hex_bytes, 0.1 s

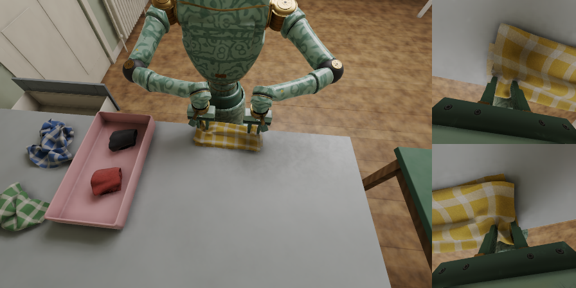R -67 748 540, 0 100 0, -99 -1 11, 29. L 160 748 516, 0 100 0, -99 0 11, 30. Base. Camera 764, -1 86 51, 100 1 0

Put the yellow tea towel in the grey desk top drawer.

80080F801800800800ABB8017F1803800800800AA6800800800
